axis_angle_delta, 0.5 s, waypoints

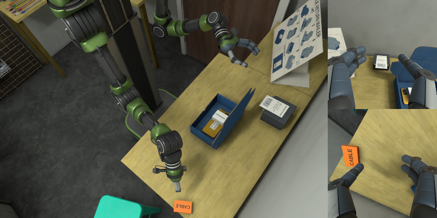R 580 -375 918, 0 1 -100, -72 70 1, 82, tips 0 -51 145, 12 49 146, -12 49 147. L 551 194 1117, 97 0 -24, 0 -100 0, 70, tips 0 44 146, 12 -43 147, -12 -43 147. Base. Camera 798 -505 1913, -42 30 -86, 75 64 -14

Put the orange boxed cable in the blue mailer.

right position: 8.0 -7.7 -2.6; rotation: -0.04 -0.02 -1.00 11.5; gripper: 8.3; thumb: 0.0 0.0 0.0; index: 0.0 0.0 0.0; middle: 0.0 0.0 0.0
left position: 0.0 0.0 0.0; gripper: 7.1; thumb: 0.0 0.0 0.0; index: 0.0 0.0 0.0; middle: 0.0 0.0 0.0
base: 0.0 0.0 0.0
